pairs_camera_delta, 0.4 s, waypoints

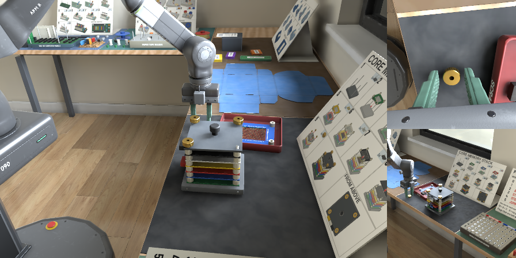R 26 -27 994, 4 87 50, 99 4 -14, 35. Base. Camera 1241, -4 -86 -50

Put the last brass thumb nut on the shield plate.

position x=+0 y=+5 z=+2 rotation rx=+0.0 ry=+0.1 rz=-0.1 grip=-35 | base forward=+0 left=+0 turn_left=+0.0
